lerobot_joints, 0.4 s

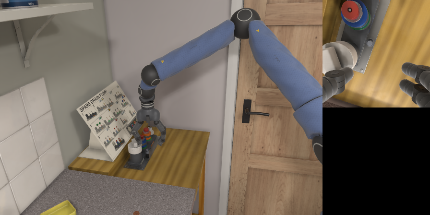R joints -18 131 -8 98 -53 33 -59, 629 -740 135, 1 0 -100, -99 12 -1, 77, tips 0 -49 176, 15 51 178, -15 51 178. Torso joints 591. Base. Camera 701 365 795, -11 -91 -40, -99 14 -4
{"j1.pos": -18.3, "j2.pos": 130.8, "j3.pos": -7.7, "j4.pos": 97.7, "j5.pos": -53.4, "j6.pos": 33.4, "j7.pos": -59.5, "grip.pos": 50, "thumb_x.pos": 0.0, "thumb_y.pos": -48.7, "thumb_z.pos": 176.0, "index_x.pos": 15.2, "index_y.pos": 50.6, "index_z.pos": 177.9, "middle_x.pos": -15.2, "middle_y.pos": 50.5, "middle_z.pos": 178.0, "t1.pos": 590.6, "forward.pos": 0.0, "left.pos": 0.0, "turn_left.pos": 0.0}

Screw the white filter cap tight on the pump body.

{"j1.pos": -24.0, "j2.pos": 132.4, "j3.pos": -4.0, "j4.pos": 93.4, "j5.pos": -52.4, "j6.pos": 35.6, "j7.pos": -59.1, "grip.pos": 52, "thumb_x.pos": 0.0, "thumb_y.pos": -52.1, "thumb_z.pos": 176.8, "index_x.pos": 15.2, "index_y.pos": 50.5, "index_z.pos": 178.0, "middle_x.pos": -15.2, "middle_y.pos": 50.4, "middle_z.pos": 178.1, "t1.pos": 590.6, "forward.pos": 0.0, "left.pos": 0.0, "turn_left.pos": 0.0}
